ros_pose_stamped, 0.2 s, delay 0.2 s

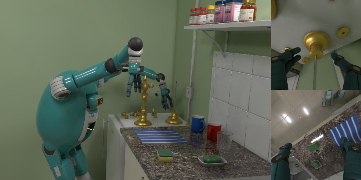R 510 -321 367, 0 0 -100, 0 100 0, 126, tips 0 -75 146, 12 74 147, -12 74 147. L 519 556 118, 37 -9 -92, 20 98 -2, 81, tips 0 50 145, 12 -48 146, -12 -49 145. Base. Camera 982 -1772 633, -30 94 -17, 95 31 4
right_pose: {position: {x: 0.5101, y: -0.3211, z: 0.3669}, orientation: {x: 0.000, y: 1.000, z: 0.000, w: 0.000}}
right_gripper: {position: 0.1261}
right_thumb: {thumb_x: 0.0000, thumb_y: -0.0749, thumb_z: 0.1456}
right_index: {index_x: 0.0115, index_y: 0.0736, index_z: 0.1467}
right_middle: {middle_x: -0.0115, middle_y: 0.0737, middle_z: 0.1467}
left_pose: {position: {x: 0.5195, y: 0.5563, z: 0.1180}, orientation: {x: 0.094, y: 0.976, z: -0.028, w: 0.194}}
left_gripper: {position: 0.0812}
left_thumb: {thumb_x: 0.0000, thumb_y: 0.0498, thumb_z: 0.1448}
left_index: {index_x: 0.0115, index_y: -0.0484, index_z: 0.1457}
left_middle: {middle_x: -0.0115, middle_y: -0.0485, middle_z: 0.1455}
base: {forward: 0.0000, left: 0.0000, turn_left: 0.000}

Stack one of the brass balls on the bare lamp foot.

right_pose: {position: {x: 0.5101, y: -0.3211, z: 0.3670}, orientation: {x: 0.000, y: 1.000, z: 0.000, w: 0.000}}
left_gripper: {position: 0.1261}
left_thumb: {thumb_x: 0.0000, thumb_y: 0.0760, thumb_z: 0.1453}
left_index: {index_x: 0.0115, index_y: -0.0744, index_z: 0.1466}
left_middle: {middle_x: -0.0115, middle_y: -0.0735, middle_z: 0.1465}
